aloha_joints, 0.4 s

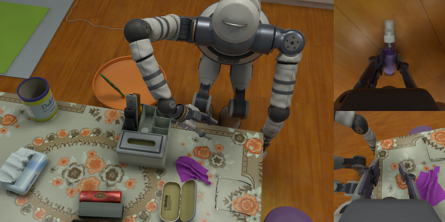R joints 170 25 26 108 -164 38 85, 427 -38 567, -17 70 -69, 97 -1 -25, 50. L joints 79 5 8 50 7 12 -58, 221 231 19, 0 0 -100, -65 -76 0, 28. Torso joints 142. Camera 1193 -57 1654, -60 -12 -79, -19 98 0
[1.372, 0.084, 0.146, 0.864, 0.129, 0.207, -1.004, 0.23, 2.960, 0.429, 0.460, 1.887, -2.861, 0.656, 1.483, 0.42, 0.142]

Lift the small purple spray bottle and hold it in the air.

[1.422, 0.112, 0.165, 0.969, 0.099, 0.260, -1.004, 0.00, 2.960, 0.429, 0.460, 1.887, -2.861, 0.656, 1.483, 0.42, 0.142]
